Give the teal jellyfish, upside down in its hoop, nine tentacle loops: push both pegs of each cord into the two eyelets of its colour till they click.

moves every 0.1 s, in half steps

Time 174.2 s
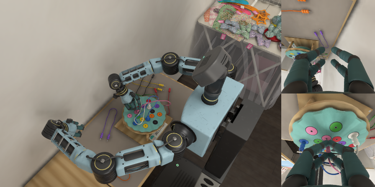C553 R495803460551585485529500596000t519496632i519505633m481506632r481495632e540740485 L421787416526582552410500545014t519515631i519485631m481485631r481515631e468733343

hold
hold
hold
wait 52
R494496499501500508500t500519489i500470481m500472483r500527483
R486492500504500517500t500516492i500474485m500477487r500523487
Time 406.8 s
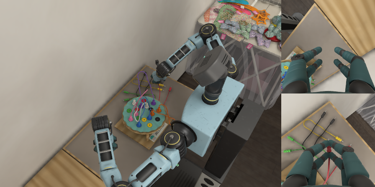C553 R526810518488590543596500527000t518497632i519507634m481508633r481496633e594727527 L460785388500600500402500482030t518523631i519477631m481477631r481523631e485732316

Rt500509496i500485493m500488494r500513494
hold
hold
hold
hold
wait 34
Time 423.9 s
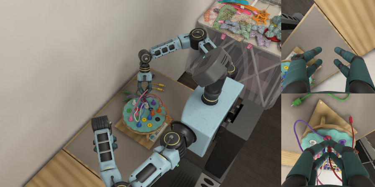C553 R507799484500589455600500500000t518496632i519507634m481509633r481496633e579732524 L460785388500600500402500482030t518523631i519477631m481477631r481523631e485733316

R544490566t500510495i500483492m500485493r500514493
R545490564t500511495i500482491m500484493r500515492
R538490555t500512494i500480490m500483492r500516491
R526494535t500513494i500479489m500482491r500518491
Rt500512494i500480490m500483492r500517491
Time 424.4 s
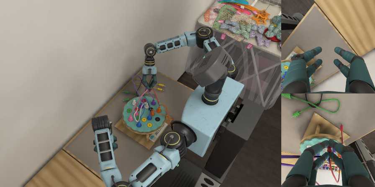C553 R514797495500589455600500500000t518496632i519507634m481509633r481496633e588732527 L460785388500600500402500482030t518523631i519477631m481477631r481523631e485733316

Rt500509496i500484493m500487494r500512494
hold
R502498500t500510496m500486494r500513494
Rt500511495i500482491m500485493r500514493
Ri500481491m500484493r500516492
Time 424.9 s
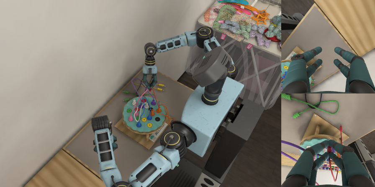C553 R514797495500589455600500500000t518496633i519507634m481509633r481496633e589732527 L460785388500600500402500482030t518523631i519477631m481477631r481523631e485733316

Rt500512494i500479490m500482492r500517491
Rt500513493i500478489m500481491r500518490
Rt500514493i500477488m500480490r500520489
Rt500515492i500476487m500479489r500521488
Rt500512494i500479489m500482491r500517491
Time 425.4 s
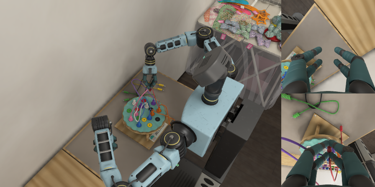C553 R514797495500589455600500500000t518497632i519507634m481509633r481496633e589732527 L460785388500600500402500482030t518523631i519477631m481477631r481523631e485733316

Rt500509496i500484492m500487494r500512494
hold
Rt500510495i500483491m500486493r500514493
Rt500511495i500481491m500484493r500515492
Rt500512494i500480490m500483492r500517491
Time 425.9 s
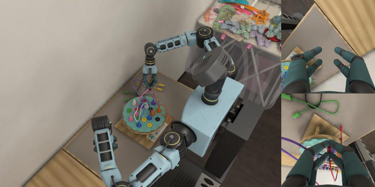C553 R514797495500589455600500500000t518497632i519507634m481509633r481496633e589732527 L460785388500600500402500482030t518523631i519477631m481477631r481523631e485733316

Ri500479489m500482491r500518491
Rt500513493i500478488m500480490r500519489
Rt500514493i500476488m500479490r500520489
Rt500515493i500475487m500478489r500521488
Rt500511494i500480490m500483492r500517491
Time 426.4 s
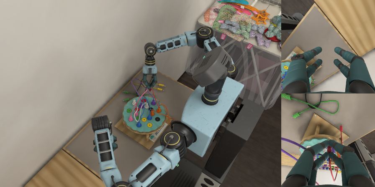C553 R514797495500589455600500500000t518497632i519507634m481509633r481496633e589732527 L460785388500600500402500482030t518523631i519477631m481477631r481523631e485733316

Rt500509496i500484493m500487494r500512494
hold
Ri500483492m500486494r500513493
Rt500510495i500482491m500485493r500515493
Rt500511494i500480490m500483492r500516491
